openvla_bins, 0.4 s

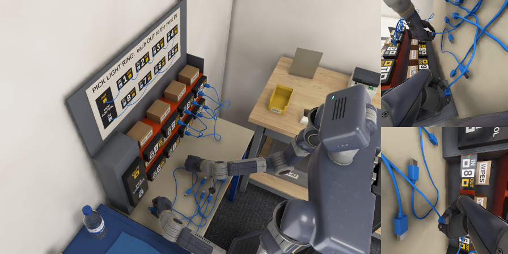R 11 184 1463, 0 -6 100, -100 -2 0, 1, tips 15 35 124, 16 60 125, 7 44 65, -10 41 57, -22 41 52. L -158 366 1293, -68 30 67, -30 72 -62, 2, tips 15 -36 124, 17 -61 125, 6 -44 68, -10 -40 60, -21 -40 54. Base. Camera 1280, 1 -65 -76

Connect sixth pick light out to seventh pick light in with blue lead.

140 107 99 130 104 101 0 128 128 128 128 128 128 128 128 127 128 129 127 128 128 127 144 85 89 127 136 137 1 128 127 128 128 129 127 128 128 126 128 127 126 128 127 127 128 128 128
